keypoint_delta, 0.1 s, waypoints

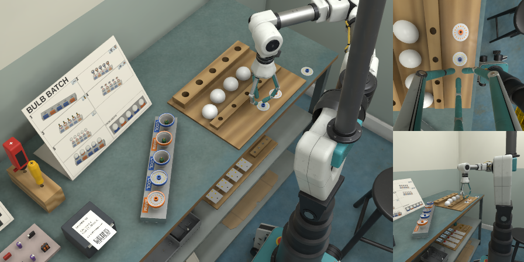R 223 1419 1248, 0 100 0, 36 0 -93, 21, tips 0 -17 199, 15 8 199, -15 8 199. Base. Camera 1488, 0 79 61, 100 0 0

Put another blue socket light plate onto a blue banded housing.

R521514520505500496499500504t500500500i500500500m499500500 B500500500
